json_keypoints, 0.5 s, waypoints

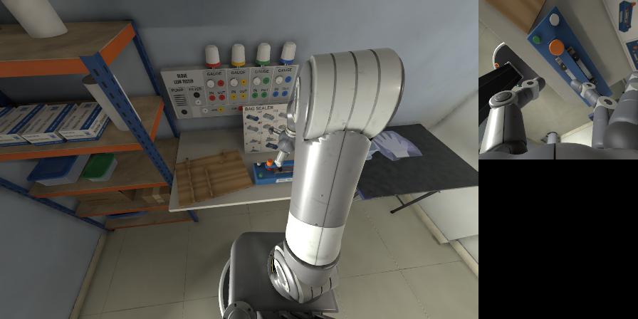R 517 -50 1050, 1 0 -100, 81 -58 1, 49, tips 0 -37 176, 30 124 157, 0 35 178, -30 122 160. Base. Camera 15 158 1683, 61 1 -79, 2 -100 0
{"arm": {"points": [515.6, -50.7, 1169.9, 489.3, -30.2, 1049.6, 545.3, -70.5, 1050.2], "thumb": [0.0, -37.2, 175.9], "index": [30.3, 124.5, 157.1], "middle": [0.0, 35.0, 178.5], "ring": [-30.3, 121.9, 159.5]}, "base": [0.0, 0.0, 0.000]}

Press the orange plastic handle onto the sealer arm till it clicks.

{"arm": {"points": [480.7, -112.0, 1198.5, 471.8, -78.5, 1078.6, 489.8, -145.0, 1078.4], "thumb": [0.0, -37.3, 175.9], "index": [30.3, 123.9, 157.6], "middle": [0.0, 35.2, 178.5], "ring": [-30.3, 125.7, 155.9]}}
